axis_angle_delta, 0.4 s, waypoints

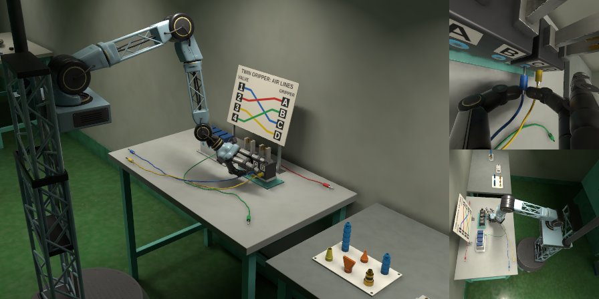R 743 -239 63, 53 -50 -68, 14 -74 66, 7, tips 0 -18 159, 30 103 173, 0 13 161, -30 95 176. Base. Camera -448 -1943 1116, 48 77 -41, 85 -53 0

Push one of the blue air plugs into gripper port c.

position: 0.3 0.1 0.0; rotation: -0.47 0.43 0.77 0.1; gripper: 0.0; thumb: 0.0 1.9 -1.3; index: 0.0 0.5 -0.3; middle: 0.0 -2.7 -1.8; ring: 0.0 0.0 0.0
